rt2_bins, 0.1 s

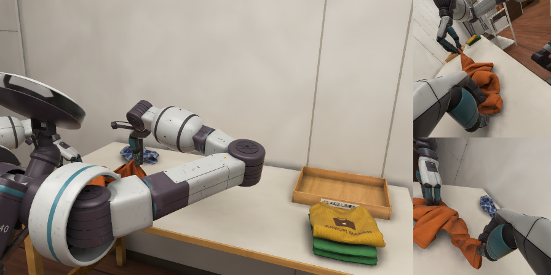R 695 61 937, 1 0 -100, 82 57 0, 0, tips 20 48 154, 30 64 155, 6 57 153. L 631 364 825, 1 -7 -100, -17 98 -7, 30, tips 21 -33 153, 30 -83 154, 6 -83 154. Base. Camera -501 -771 1487, 87 38 -30, 41 -91 3

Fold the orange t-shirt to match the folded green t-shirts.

0 128 128 128 128 128 128 255 128 128 128 128 128 128 128 128 128 128 128 128 128 128 128 190 128 128 128 128 128 128 128 128 128 128 128 128
